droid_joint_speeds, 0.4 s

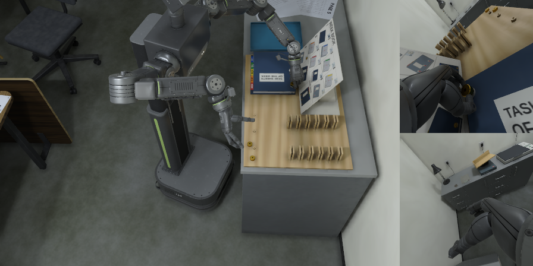R joints -4 127 15 128 -105 67 0, 496 -344 516, 83 20 -53, -4 -91 -41, 81, tips 13 -10 103, 18 89 104, 3 90 105, -11 90 102, -24 88 86. L joints 50 60 -87 74 -56 31 108, 489 333 47, 0 0 -100, -58 82 -1, 11, tips 15 -23 90, 14 -55 91, 5 -37 60, -8 -34 53, -17 -32 48. Torso joints 892. Base. Camera 765 -1049 1624, -31 48 -82, 89 44 -8

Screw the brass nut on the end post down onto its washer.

[0.01, 0.00, 0.00, 0.01, 0.00, 0.00, 0.00, 0.00, 0.000, 0.000, 0.000, 0.000, 0.000, 0.000, 0.000, 0.000, 0.000, 0.000, 0.000, 0.000, 0.000, 0.000, 0.000, 0.23, -0.60, 0.03, -1.05, -0.13, 1.40, -1.46, 1.00, 0.000, 0.000, 0.000, 0.000, 0.003, 0.000, 0.000, 0.000, -0.008, -0.002, 0.000, -0.004, 0.000, 0.000, -0.006, 0.000, 0.000, 0.000, 0.000]
